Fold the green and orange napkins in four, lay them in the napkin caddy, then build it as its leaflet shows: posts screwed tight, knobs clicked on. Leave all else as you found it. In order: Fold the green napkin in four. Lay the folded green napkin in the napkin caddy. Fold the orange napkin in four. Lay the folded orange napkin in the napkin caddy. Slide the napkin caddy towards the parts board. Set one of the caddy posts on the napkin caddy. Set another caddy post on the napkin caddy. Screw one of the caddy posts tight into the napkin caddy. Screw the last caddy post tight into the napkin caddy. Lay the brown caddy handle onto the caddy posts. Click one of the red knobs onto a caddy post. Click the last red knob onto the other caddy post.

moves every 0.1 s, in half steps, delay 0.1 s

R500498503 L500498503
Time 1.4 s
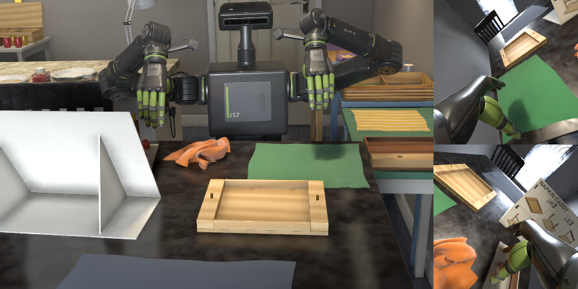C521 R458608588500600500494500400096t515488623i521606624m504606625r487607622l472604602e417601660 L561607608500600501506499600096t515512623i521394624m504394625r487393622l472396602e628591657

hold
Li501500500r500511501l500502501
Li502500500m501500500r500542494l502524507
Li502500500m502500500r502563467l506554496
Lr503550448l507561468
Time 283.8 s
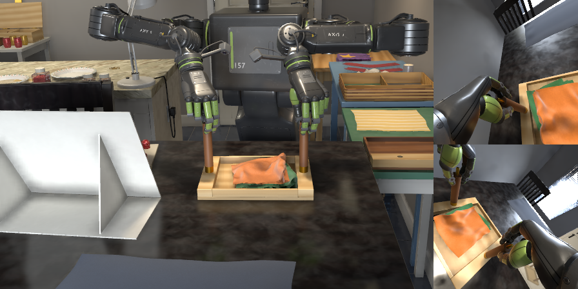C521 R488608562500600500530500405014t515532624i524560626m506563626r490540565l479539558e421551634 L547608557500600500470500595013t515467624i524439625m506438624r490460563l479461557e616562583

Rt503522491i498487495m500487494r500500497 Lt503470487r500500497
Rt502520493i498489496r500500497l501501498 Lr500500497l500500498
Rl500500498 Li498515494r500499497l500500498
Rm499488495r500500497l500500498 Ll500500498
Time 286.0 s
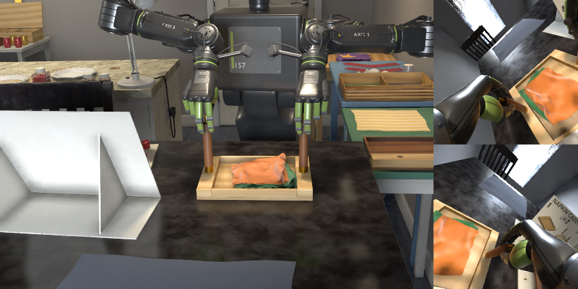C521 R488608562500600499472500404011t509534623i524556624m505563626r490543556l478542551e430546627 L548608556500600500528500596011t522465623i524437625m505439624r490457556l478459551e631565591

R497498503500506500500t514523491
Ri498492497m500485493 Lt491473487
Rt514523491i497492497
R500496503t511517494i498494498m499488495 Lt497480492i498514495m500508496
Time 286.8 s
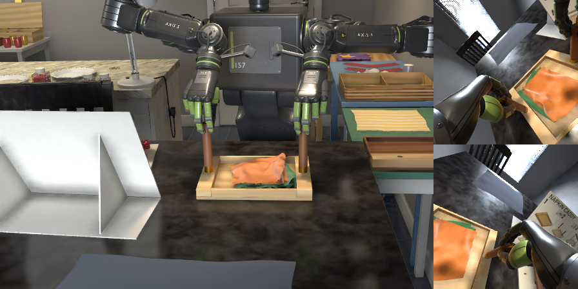C521 R488608562500600500466500406012t516533623i524556624m506565626r490543556l478542551e432545626 L548608556500600500534500594013t522466624i524436626m505439624r490457556l478459551e632565592

R497498503500474500500t499490500i500514500m500509499r500498504l501498502 L497498503500476500500t496511500i499491499m501490500r500502504l500500503
R500498503500454500500t503491501i499514501m500506500r500499503l501497503 L497498503500456500500t494510501i499492500m501492501r500501504l500501503
R497498503500442500500t504495501i499508501m499502500r500498507l500498505e463512528 L497498503500444500500i499498500r500502507l501502506e453486470
R497498503499440499500t503499501 L497498503500438500500t496502500l501501503
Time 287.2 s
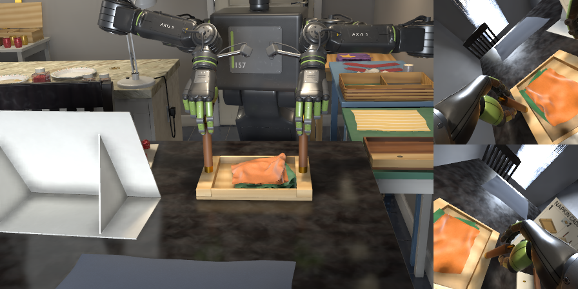C521 R488608563499600500489500401035t512522624i525571625m507573625r490541559l479539554e426548630 L548608557500600500511500599034t518477624i524426625m506429625r490458559l478459554e626564588

R497496503499440499500r500500504l500500502 L497498503500438500500i500502500r500500504l500500503
R499498501500442500500t501500500r500500502l501500502 L497498503500442500500r500500502l500500502e445484473
R499496501499464499500t501500500r500500502 L499498501499464499500r500500502
R500496503499488499500l500500502 L501496501
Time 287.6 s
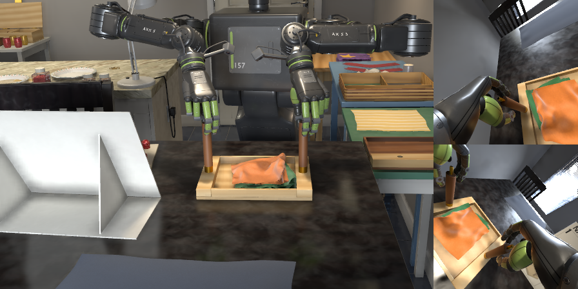C521 R488608562500600500531500405034t514522624i524571625m506572626r490541564l479539557e421551634 L547608556499600500468500595034t515477624i524428625m506428625r490459564l478460558e616561583

R501498504500498500500l500500502 L503498503501498499500r500500502l501500501
Rr500500501
hold
Ll500501501
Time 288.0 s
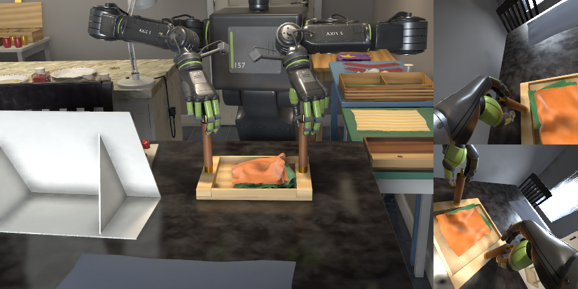C521 R488608563500600500534500406034t515522625i524571625m506572626r490540566l479539559e420551634 L547608557500600500466500594034t515477624i524428625m506428625r490459566l479460559e615561583

hold
Rt500512500i499488500m500488500 L499498501t500489500i500512500m500512500
R501498507 L499498499
R501498510t500509500i500491500m500491500 L497498497t500489500i500511500m500511500
R500498506t501508498i500497499m500496498r500500499l500500499 Lt500494498i499503498m500503498r500500499l500499499
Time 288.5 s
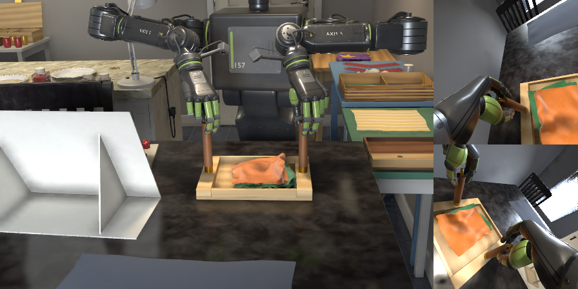C521 R488608563500600500533500406018t515530625i524563626m506563626r490540566l479539559e420551634 L547608556500600500466500594018t515470624i524437626m506437626r490459566l479461560e615561582

Rt503519493i499493497m500489494r500500497l501500498 Lt502481493i498507497m500506496r500500497l501500498
Rt504529487i498488495m499483491l501500497 Lt504470487i498512495m500512493l501500497
Rt503525490i498490496m499485493r500500497 Lt504472488m500511494r500500497l501500497
Rt502519492i498493497m499487494r500500497l501500497 Lt504474489i498513495m499512494r500500497
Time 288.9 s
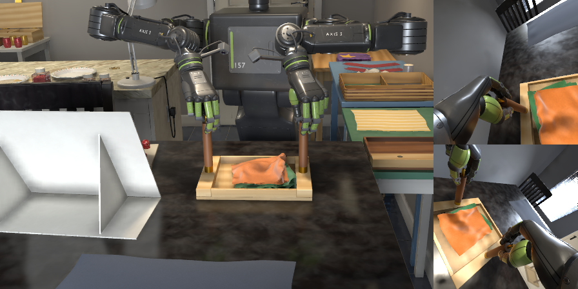C521 R488608563500600500534500406012t515534624i524559624m506564626r490540563l479539557e420551634 L547608556500600500466500594013t515467624i524439625m506439625r490460564l479461557e615561582

Rt502522491i498493497m500485493r500500497 Lr500500497l501500497
Rt503525489i498491496m500483492r500500497l500501498 Lr500500497
Rt504528487i498489496m500482491r500500497l500500498 Lr500500497l500500498
Rl500500498 Lt504474489r500499497l500500498
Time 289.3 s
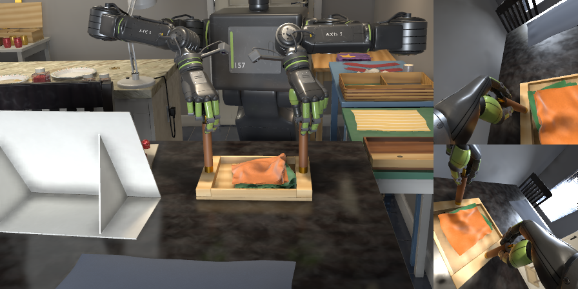C521 R488608563500600500534500406012t515534624i523558624m506564625r490540560l479539554e420551634 L547608556500600500466500594013t515467623i524439625m505439624r490460561l479461555e615561582

Rt503525489i498491496m499484492r500501497l500501498 Lt504473488i498514495m500513494l500499498
Rt502518493i499494498m498487494 Lr500499498
Rl500501499 Lt504472488r500499498l500499499
Rt502519493r499501499l500501499
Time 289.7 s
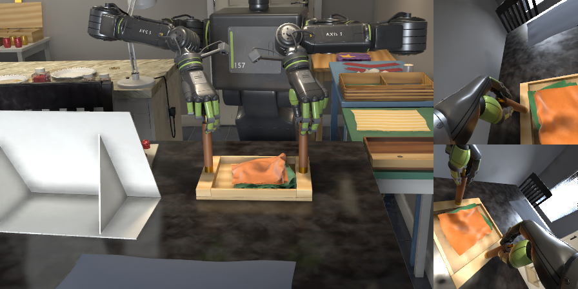C521 R488608563500600500534500406012t515534624i523558624m506564625r491541557l479540552e420551634 L547608556500600500466500594013t515467623i524439625m505439624r490459557l479460552e615561582

Rt502522491i499493497m500485493
Rt503525489i498491496m500483492r499501499 Lt504472487i497515494r499499499l500499499
Rt503528487i498490496m499482491r500502499l500501500
R500494503t503525489i498492497m499483492 L499494504
Rt502520492i499495498m499486493
Rt503523491i498493498m500484493 L500494503
Rt503526489i498491497m499483492
Rt503528487i498490496m499482491
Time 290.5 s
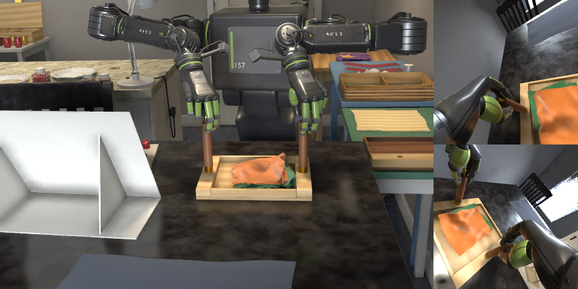C521 R488608563500600500534500406012t515534623i523558624m506564625r490543556l478542551e420551634 L547608556500600500466500594012t515466623i525439625m506439624r490458556l478459551e615561582

R500496503500502500500t504530487i498488496m499480491 L500494503500502500500
R500496503500510500500 L500494503500512500500
R500496503500522500500 L500496503500522500500
R501496504500530500500 L501496504500528500500
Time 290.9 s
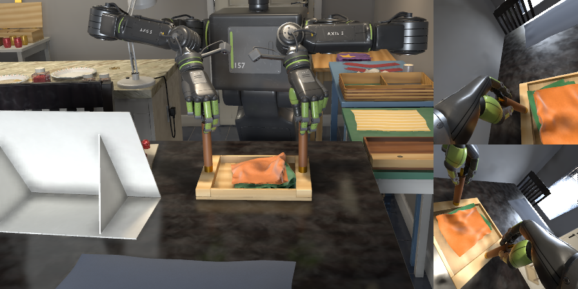C521 R488608563500600500529500404011t514534623i523557624m504564626r490543556l478542551e420551634 L547608556500600500472500596012t516466623i525438625m505439624r490458556l478459551e616561583

R500496503500532500500t505528488i498491496e517482489 L501496504500532500500
R499496501500534500500t504524490i499495498m501481491 L500496503500534500500
R499496501499534501500 L500496503500534500500
R500498503500534500500t505525490m500480490 L500496503500534500500t498473488i496518493m500511495r500499500
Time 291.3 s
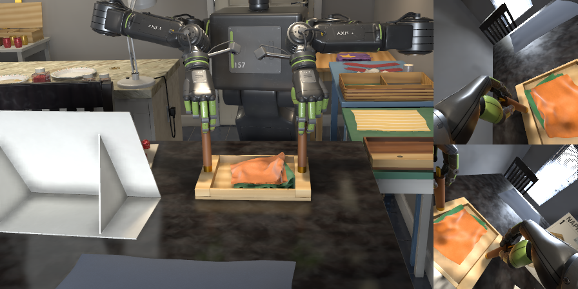C521 R488608563500600500505500400010t513535623i523554623m506565626r490543556l478542551e423548632 L547608556501600500495500600012t520466623i525437625m505441624r490458556l478459551e621562585

R500496503500534500500t506524490i499497498 L500494503499532501500e530502518
R499496501501534501500t503520492i500500499m499481491 L500496503500532500500t495473488m500509495
R497496503501534501500t498515494i500498499 L503496503500534500500
R496498504500530500500t498514494i499494498m500493497 L504496501500530500500
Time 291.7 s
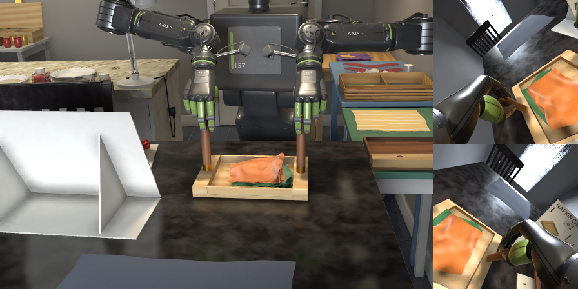C521 R489607563500600500477500403000t520546620i523556623m505551620r490543556l478542551e429546627 L547608556500600500523500597011t522466623i523437625m505443624r490457556l478459551e629563590

R496498504500526500500t498513494i499492498m500497500 L504494501500526500500t492473488m501508496
R496500507501516501500t498512495 L503494503500516500500
R497500506t498509497m500499501 Lt489474488i498520492m501507496
Rt498506498i499493498m500500501
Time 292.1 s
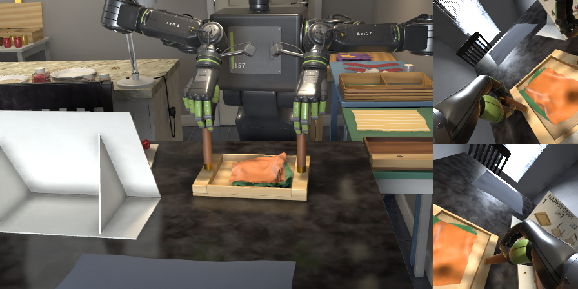C521 R488607563500600499465499406000t519547620i524556624m505550621r490543556l478542551e432545626 L547608556500600499535501594011t523465623i523436625m505443624r490457556l478459551e632564592

Rt498502500i499495499m501501502
Rt498501500i499496499m501502502 Lt488474488
R504502504t497495501i499501500m501507502r500499502l500499501e506496497
R511502503t496483503i501510501m500514503r500498505l501498505 Lt487474488i497520493
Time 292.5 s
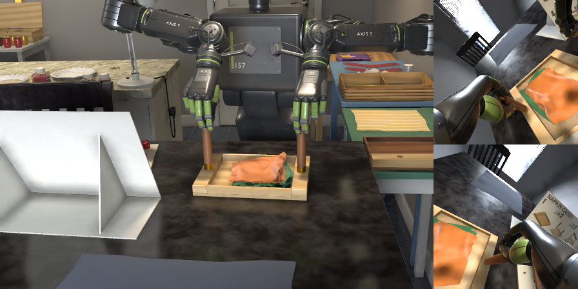C521 R489607563500600499465499406000t518546622i523557625m506552623r490543556l478542551e433544626 L547608556500600499535501594011t522465623i524436625m506442624r490457556l478459551e632564592

R516502504t497475503i501512500m500518502r500496507
R513500507t498477502i500514500m500516501r500498507 Lt486474487m500507496
R510498513t499488500l500500502 Lt498474489i496523492m500510497
R507498518t500496500r500501503l500500502 Lt512486495i498510497m499509497
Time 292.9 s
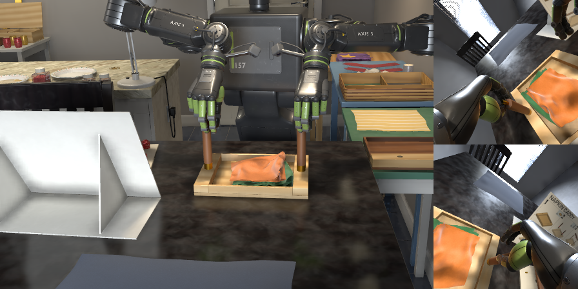C521 R491607563499600500465500406033t515522625i524570625m506571625r490540564l479540556e434544624 L547608556500600499535501594000t505453617i522448622m506443622r490457556l478459551e632564592

R506498520499492499500r500500502 Lt512487496m499512496
R503498517500484500500l500500502 Lt510490497
R497498514500476500500 Lt509494499i501500501m499510496
R490498510500470500500 Lt508498501i501499502m499509497
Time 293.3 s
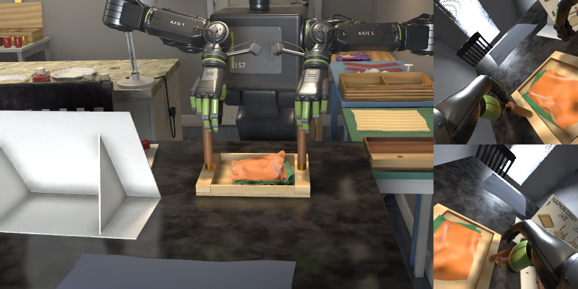C521 R493607566499600500475499403038t515520625i523573625m506573625r490540566l478540559e432545626 L548607555500600499535501594000t509450619i521452622m506442625r490457556l478459551e632564592

R486498508501466499500l500499501 Lt507502502i501498502m500507498
R483498508501468499500e465508527 Lt507504502i501495501m500504498
R482498510499468499500l501499501e470506527 Lt507513505i502491503m500499500r500503510l501502509
R483498508497468500500 L496502507t508515505
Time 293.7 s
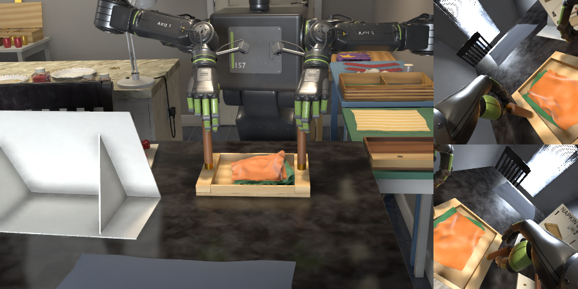C521 R490607568500600500496500400038t515520625i523573625m506573625r490540566l478539560e426546630 L548607555500600499535501594000t509453620i523449623m506443625r490457556l478459551e632564592

R487498507500472500500 Lt508516505
R491498506500476500500 L496504507t508513503i500498500
Lt506510502
R497498503500496500500
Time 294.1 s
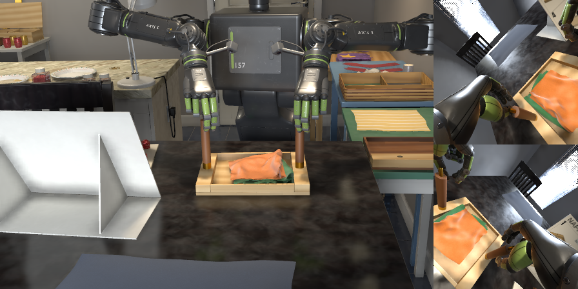C521 R488608568500600500516500401038t515520625i523573625m506573625r490540566l479539560e421548635 L547607555500600499535501594008t515466625i524443626m506442626r490460566l479461560e632564592

hold
Lt504505501
Lt503504501
hold
Lt503503501
R497498506 Lt502503501
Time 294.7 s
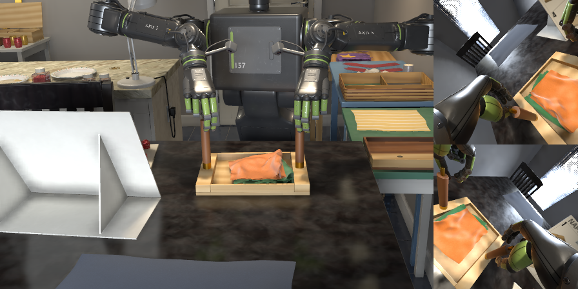C521 R488608568500600500517500401038t515520625i523573625m506573625r490540566l479539560e420548635 L547607555500600499535501594009t516466625i524442625m506442626r490460566l479461560e632564592

Lt502503501
Lt502502501
hold
hold
L503504506t502515500i500489500m500489500
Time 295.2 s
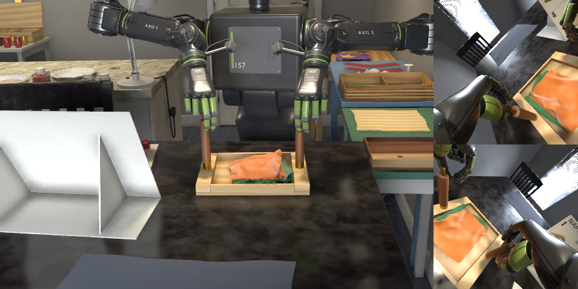C521 R488608569500600500517500401038t515520625i523573625m506573625r490540566l479539560e420548636 L547607555500600499535501594009t516466625i524442625m506442626r490460566l479461560e632564592

R497500503 L507504504t502520499i500486500m500486500
L510504510t501521498
R496498504 L510500516t501513498
L511498523t499500500
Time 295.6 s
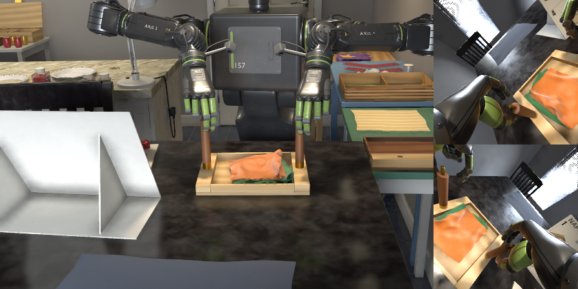C521 R487608569500600500517500401038t515520625i523573625m506573625r490540566l479539560e420549636 L549608557500600500535500594043t517487624i524428625m506428626r490460566l479461560e634565594

L510498527t498493501
R499498504 L507498524t498492501
L504498521
R497498503 L499498516t499497500
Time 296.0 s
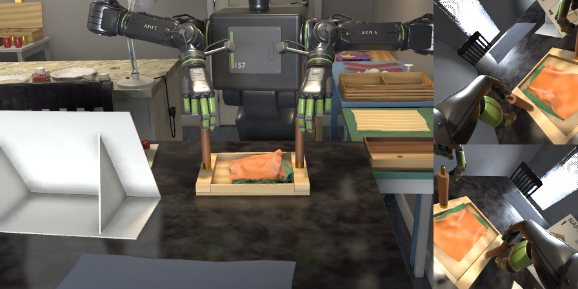C521 R487608569500600500517500401038t515520625i523573625m506573625r490540566l479539560e420549636 L551608562500600499535501594037t515480625i524428625m506428626r490460566l479461560e636565596

R497498503 L491496508
R496498504 L484496507
L482498510e482490487
R497498503 L482498510
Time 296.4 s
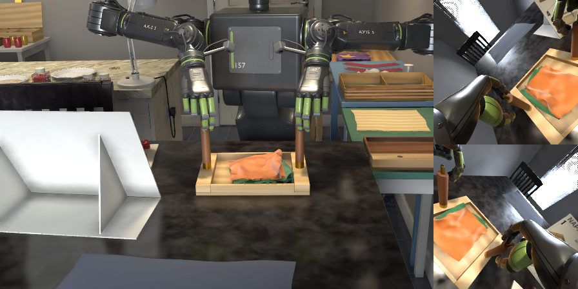C521 R486608569500600500517500401038t515520625i523573625m506573625r490540566l479539560e419549637 L549608563500600499535501594035t515479625i524428625m506428626r490460566l479461560e634564594

L484498507
R497498503 L489498506
L491498506
R499498504
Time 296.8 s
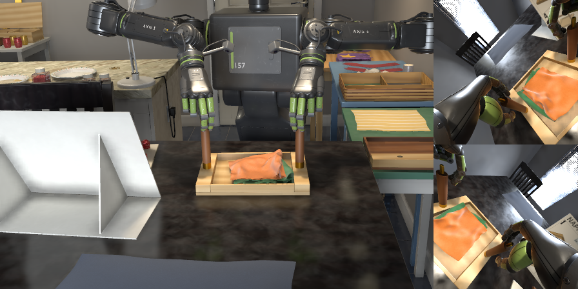C521 R486608569500600500517500401038t515520625i523573625m506573625r490540566l479539560e419549637 L546608564500600499535500594035t515479625i524428625m506428626r490460566l479461560e632563592

hold
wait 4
R501498501
hold
hold
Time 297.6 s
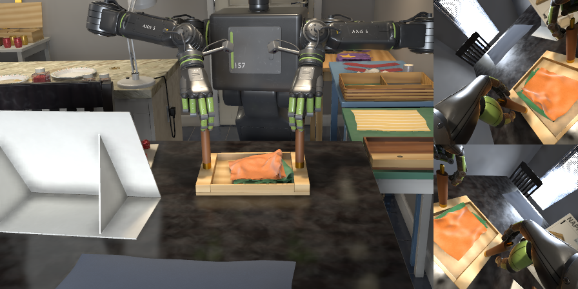C521 R486608569500600500517500401038t515520625i523573625m506573625r490540566l479539560e419549637 L546608564500600499535500594035t515479625i524428625m506428626r490460566l479461560e631563592

hold
R500498500t500513500i500490500m500488500 Lt500488500i500512500m500512500
R500498497 Lt501492498i500504499m500504498r500500499l500500499
R500498497t500513500i500489501m500488500 Lt500496500i500504500m500504500r501500500l500501500
Rt500504499i500496500m500500499 Lt500497500i500505500m500501500
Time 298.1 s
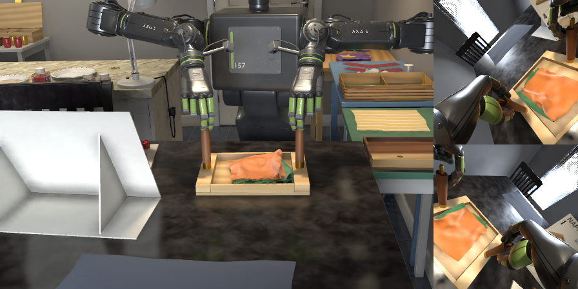C521 R486608569500600500517500401021t515529625i524565625m507565626r490540566l479539560e419549636 L546608564500600499535500594021t515471624i524435625m506435626r490460566l479461560e631563592

Rt500499499i500495500m500502499 Lt500499501i500504501m500499501r500500501
Rt501513496i499495498m499492497r500500499l500500499 Lt500496500i500505500
Rt502523492i498490496m499487495r500500497l500500497 Lt500494498i499505498m500504498r499500500l500499500
Rm499488496l501500497 Lt501484494i498510496m500511496r500500497l501499498
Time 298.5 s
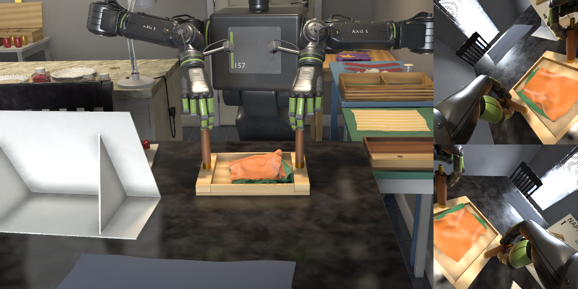C521 R486608568500600500517500401015t515532624i524561626m506563625r490540566l479539559e419549636 L546608564500600499535501594018t515469624i524438626m506433626r490460566l479462560e631563592

Rt503524491i498489496m500488495r500500497 Lt501486495i498508497m500509497
Rr500500497l501501497 Lt502484494i498510497m500508497r500500497l501500497
Rr500500497 Lt502481493i498511496m500509496r500500497
Rr500500497l500500498 Lt502480493i498512496m500510496r500500497l500500497
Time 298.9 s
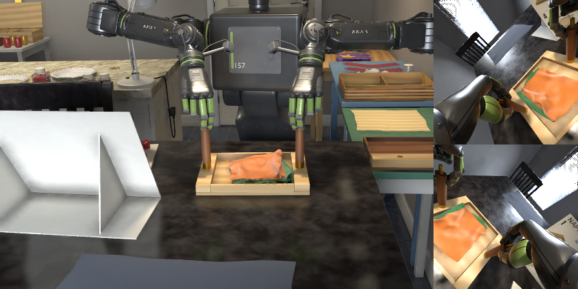C521 R486608569500600500517500401014t515533624i523561625m506562625r490540562l479539556e419549636 L546608564500600499535500594014t515467623i524439625m506437625r490460563l479461557e631563592

Rr500500497l500500498 Lt502481493r500500497
Li498511496r500500497l500500498
Lt502482494m499509497r500499497l500499498
Rr500501498l500501498
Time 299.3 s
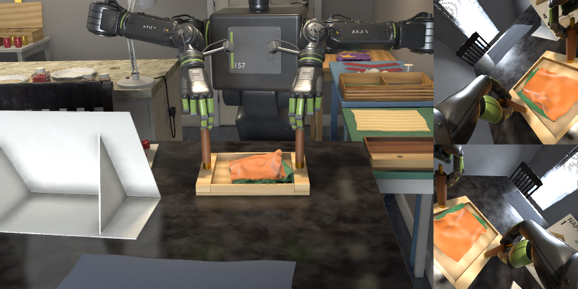C521 R486608569500600500517500401014t515533624i523561625m506562625r491540559l479540553e419549636 L546608564500600499535501594013t515467623i524439625m507437624r490460560l479461554e631563592

R500498503500502500500 Lt502483494i499510497r500499498l500499498
R499498501500510500500 Lt502484494m500508497l500499498
R499498501500520500500r499501499l500501499 Lt502485495i498509497r500499499
R497498503500528500500t503525491m499487495 Li498508497r499499499l500499499
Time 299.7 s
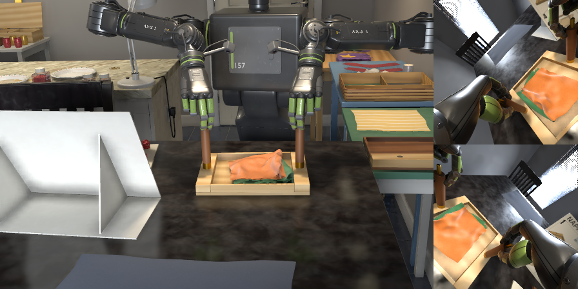C521 R486608568500600500512500401014t515533624i523560625m507562625r491540557l479541551e420548635 L546608564500600499535501594013t515466624i525439625m506437625r490459557l478459552e631563592

R497498503500532500500t504528488i498487495m499485493r499502499 Lr499499499
R496498501500534500500t505531486i498486494m499483492 Lt502482494i498510497m500510497r499499499
R496498501500536500500t506531486m499482492e523484483 Lt502480492i498511496m499511495r500499499
R494498503500536500500t507531487i497488495r500501500 Lt502479492i497512496
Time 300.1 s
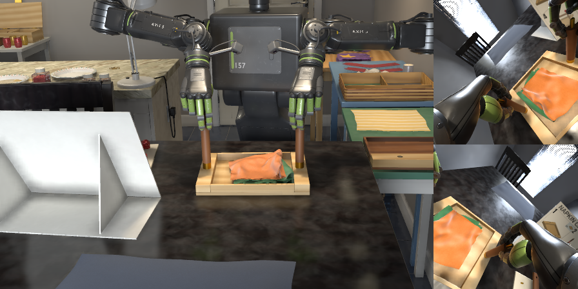C521 R486608569500600500489500401012t512533624i525559624m507563625r490542556l478542551e424546632 L546608564500600499535501594013t515466624i524439625m506437625r490458556l478458551e631563592

R494498503500534500500t509530487i497489496 Lt502480492
R493498501500532500500 Li498511496m500510496
R492498503500530500500t511528489i497490497m497482492
R494498503500518500500t512526489i497491496m497483492
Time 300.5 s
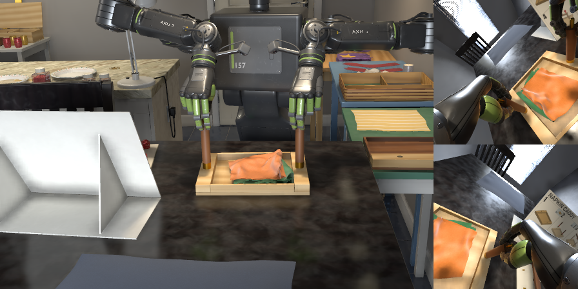C521 R486608568500600500468500405012t510533624i525558624m508563626r490543556l478542551e428545629 L546608564500600499535501594013t515466623i524439625m505437625r490457556l478458551e631563592

R494498503501508501500t513525490i497491496m498484492
Rt514524491i497492497m499485493
Ri497491497m500486494 Lt502481493
R494498503500500500500t510519494i498492498m500489496 Lt501486495i498508497m500508497
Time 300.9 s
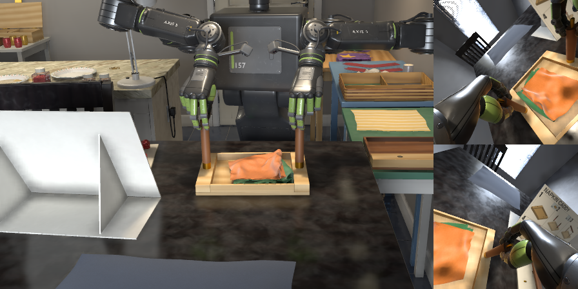C521 R486608568500600500461500408012t510534624i524559625m506562625r490543556l478542551e429544628 L546608564500600499535501594013t515466623i525439625m506437625r490457556l478458551e631563592

R499498501500492500500t502507498i500496498m500498499 Lt500495499i499503499m500503499
R499498501500484500500t498499499i500499499m500503500 Lt500501500i500499500m500499500
R500498503500478500500t498498499i500502499m500505500 Lt500503500i500497500m500497500
R500498503500476500500t498496500i500504500m500507501 Lt500504500i500495500m500495500
